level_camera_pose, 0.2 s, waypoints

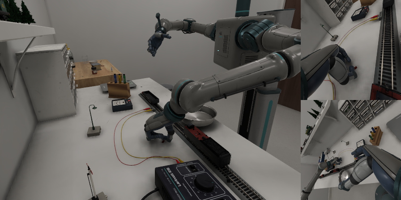R 43 83 943, 34 20 -92, -84 50 -20, 93, tips 15 -10 122, 21 103 119, 4 105 123, -13 105 119, -28 101 98. L 13 363 512, 4 100 8, 90 0 -43, 0, tips 18 -34 104, 19 -62 104, 6 -36 87, -9 -31 78, -18 -32 70. Camera 364, -2 38 92, 100 5 0
R511521486534520408416550480093t500500500i500500500m500500500r500500500l500500500 L503591378504600508590500457000t500500500i500500500m500500500r500500500l500500500

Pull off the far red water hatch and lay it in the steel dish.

L505590378504600508590500456000t500497500i500502500l501500500
